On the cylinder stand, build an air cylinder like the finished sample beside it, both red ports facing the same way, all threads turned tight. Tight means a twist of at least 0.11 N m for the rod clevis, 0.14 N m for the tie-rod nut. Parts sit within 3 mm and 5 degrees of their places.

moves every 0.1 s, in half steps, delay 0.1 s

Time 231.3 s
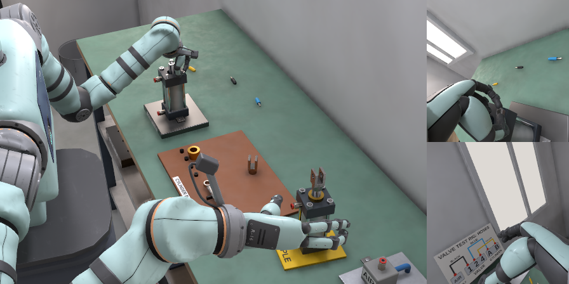C538 R524641397556539574581496441081t513490603i518589604m503590605e424652340 L466723618500600500482500402002t512472590i519452592m506463559e403709562

Lt499491497
Lt496500500i503501500
Lt495502500i504498500
Li504496500
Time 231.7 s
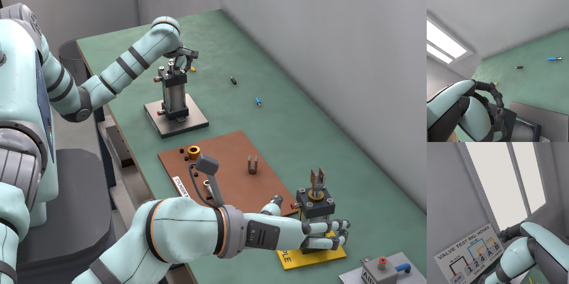C538 R524641397556539574581496441081t513490603i518589604m503590605e424652340 L466723618500600500482500402001t509471590i522453592m506463559e403709562

Lt500503500i500495500
Lt506503499i495495500
Lt509503500i490496500
Lt509502500
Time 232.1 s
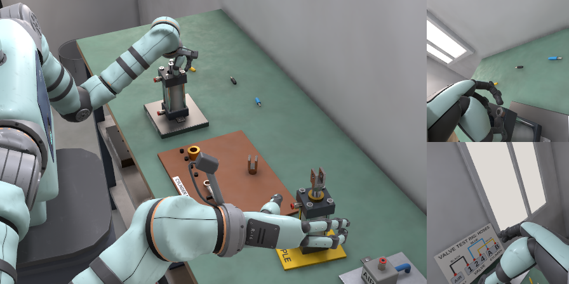C538 R524641397556539574581496441081t513490603i518589604m503590605e424652340 L466723618500600500482500402007t510475590i521447592m506463559e402709562

Lt506499500i495503499
Lt502495499i499509498
Lt500491497i501513496
Lt498492498i501513496
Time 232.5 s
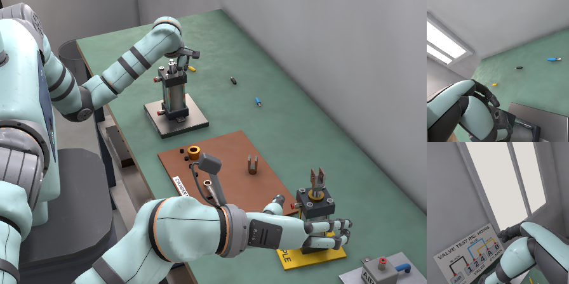C538 R525641397555539574581496441081t513490603i518589604m503590605e424652340 L467723618500600500482500402007t517474590i515446593m506463559e403709562

Lt498492497
Lt498492497i502512495
Lt498492496i503513494
Lt497491496
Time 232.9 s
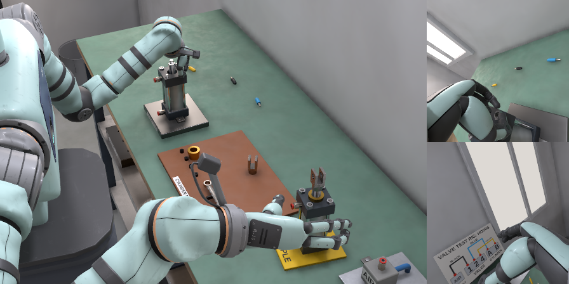C538 R525641397555539574581496441081t513490603i518589604m503590605e423652340 L468723618500600500481500402005t515473590i515448593m506463559e403709562

Lt497491497
Lt496491497i502512495
Lt495490497
L491500504500500500500
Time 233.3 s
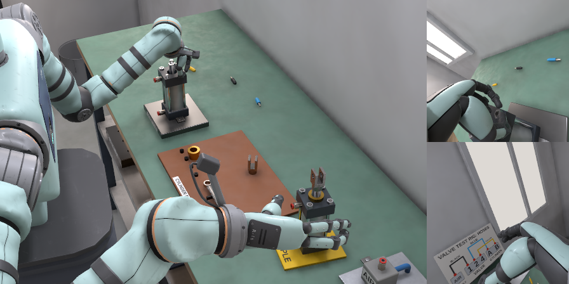C538 R525641397555539574581496441081t513490603i518589604m503590605e423652340 L467723618500600500482500402003t516472591i518450593m506463559e403709562

Lt493500499i502499500
L491500507t493502499i503496500
Lt494503499i504495500
Lt498503500i502495500
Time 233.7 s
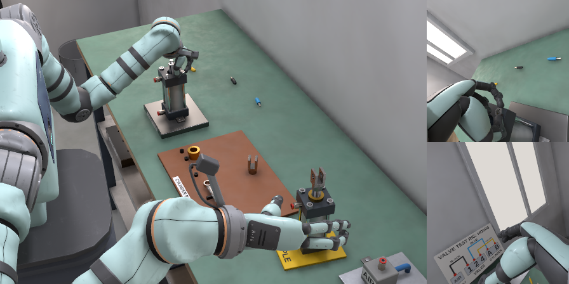C538 R524641397555539574581496441081t513490603i518589604m503590605e424652340 L466723618500600500482500402002t507472590i523452592m506463559e402709562

Lt504503500i497495500
Lt508503500i492496500
Lt510503500i491497500
Lt508500500i494501500
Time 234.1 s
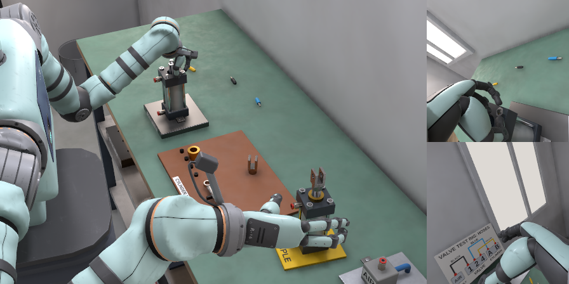C538 R524641397555539574581496441081t513490603i518589604m503590605e424652340 L466723618500600500482500402009t511475590i519445592m506463559e402709562

Lt504496499i498507498
Lt501492498i500511497
Lt500491497i501513496
Lt498492498
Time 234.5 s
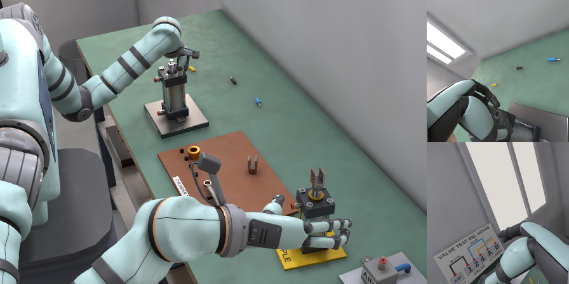C538 R525641397555539574581496441081t513490603i518589604m503590605e424652340 L467723618500600500481500402007t517474590i515446593m506463559e402709562

Lt498491497
Lt497491497i502512495
Li503512494
Lt497491496
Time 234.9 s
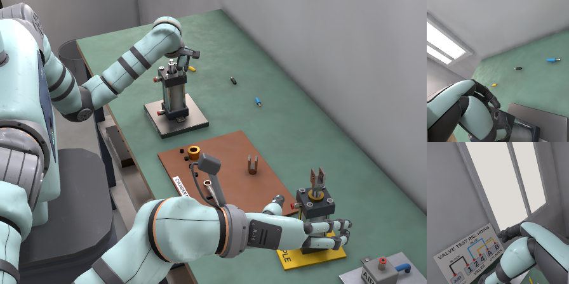C538 R525641397555539574581496441081t513490603i518589604m503590605e423652340 L468723618500600500481500402006t515473591i516448593m506463559e403709562

Li502512494
Lt497490496
hold
Li498510495
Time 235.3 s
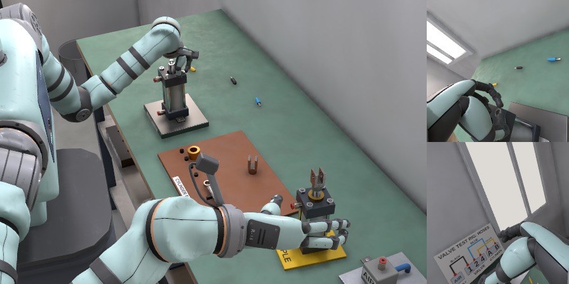C538 R524641397555539574581496441081t513490603i518589604m503590605e424652340 L467723618500600500482500402003t513472590i521451593m506463559e402709562

Lt498494498i499507497
Lt495499499i502501498
Lt493503499i504495500
Lt495503500
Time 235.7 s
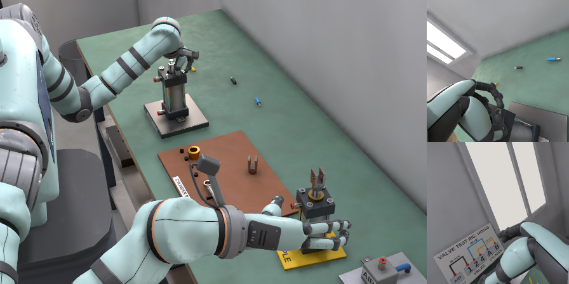C538 R525641396555539574581496441081t513490603i518589604m503590605e424652340 L467723618500600500482500402000t509471590i522454591m506463559e402709562

Lt500503500i499495501
L499498502t506503500i495496500
Lt508503500i492496500
Lt499500500i501500500
